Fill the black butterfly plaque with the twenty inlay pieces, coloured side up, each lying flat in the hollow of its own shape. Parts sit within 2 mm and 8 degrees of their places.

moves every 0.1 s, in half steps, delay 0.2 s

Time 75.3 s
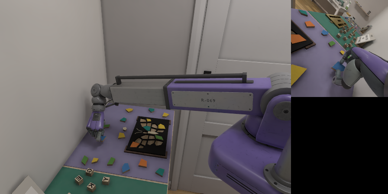C528 R449653427500600500496500400006t518529604i518566605m507533570r492528564l483531557e469596442

B446513500
B447513500
B455511500
B469507500
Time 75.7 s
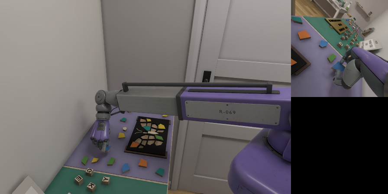C528 R459652407500600500496500400006t518529604i518566605m507533570r492528564l483531557e479596424

B484503501
hold
hold
hold
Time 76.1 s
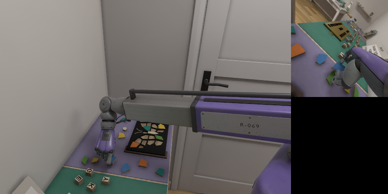C528 R466652394500600500496500400006t518529604i518566605m507533570r492528564l483531557e485596411

hold
hold
hold
R513492514500510500500
